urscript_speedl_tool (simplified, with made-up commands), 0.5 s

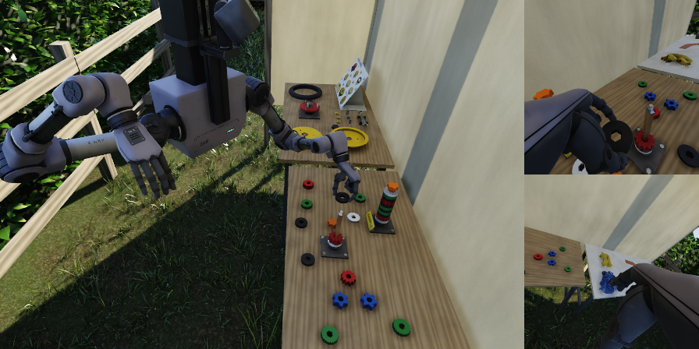R -260 474 594, 0 100 0, 71 0 -71, 96, tips 15 -12 123, 26 105 124, 5 106 125, -16 106 122, -40 102 103. L 325 838 926, -27 89 -36, -85 -4 53, 33, tips 14 -14 124, 23 -78 125, 5 -45 63, -12 -43 56, -28 -39 51. Base. Camera 1867, 0 62 79, 100 0 0

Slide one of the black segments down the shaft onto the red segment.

right: speedl(in_tool([0.000, 0.000, 0.000, 0.00, 0.00, 0.00]), a=5)
right: rq_move(0)
right: set_thumb([0.000, 0.000, 0.000])
right: set_index([0.000, 0.000, 0.000])
right: set_middle([0.000, 0.000, 0.000])
right: set_ring([0.000, 0.000, 0.000])
right: set_little([0.000, 0.000, 0.000])
left: speedl(in_tool([0.158, -0.050, 0.026, -0.14, -0.02, 0.32]), a=5)
left: rq_move(210)
left: set_thumb([0.000, 0.000, 0.000])
left: set_index([0.000, 0.000, 0.000])
left: set_middle([0.000, 0.000, 0.000])
left: set_ring([0.000, 0.000, 0.000])
left: set_little([0.000, 0.000, 0.000])
set_base([0.000, 0.000, 0.000])
